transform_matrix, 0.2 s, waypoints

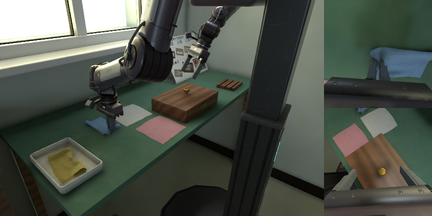R 274 -182 183, 27 38 -88, 82 -57 0, 110. L 415 192 14, 4 0 -100, 100 -5 4, 6. Base. Camera -196 668 482, 53 -72 -45, -81 -59 0
right matrix: 0.508 0.818 0.269 0.274 0.724 -0.575 0.382 -0.182 0.467 0.001 -0.884 0.183; gripper: 0.110
left matrix: 0.049 0.998 0.039 0.415 0.999 -0.049 0.001 0.192 0.003 0.039 -0.999 0.014; gripper: 0.006
base: 0.000 0.000 0.000

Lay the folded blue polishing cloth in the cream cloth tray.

right matrix: 0.508 0.818 0.269 0.274 0.725 -0.575 0.380 -0.182 0.466 0.002 -0.885 0.183
left matrix: 0.048 0.998 0.039 0.417 0.999 -0.049 0.000 0.192 0.002 0.039 -0.999 0.012; gripper: 0.007
